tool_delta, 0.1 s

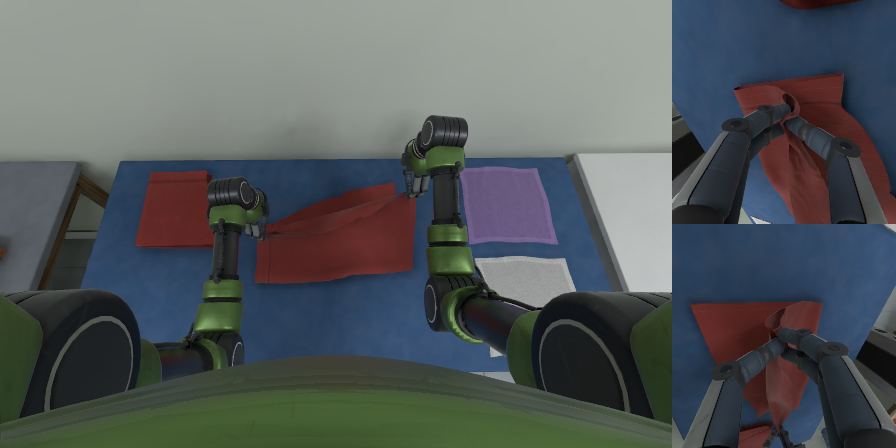R 207 769 435, 0 95 -32, 26 -31 -92, 0, tips 0 -7 144, 12 3 146, -12 2 146. L -217 855 348, 0 96 -29, 26 28 93, 0, tips 0 10 144, 12 -2 147, -12 -3 146. Base. Head 0 66. Camera 1735, 0 91 40, 100 0 0

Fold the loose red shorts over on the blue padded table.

R506467508495499500500t500526484i500477487m500480488 L504510506509497499500t500475486i500522486m500522488 B500500500 E499500
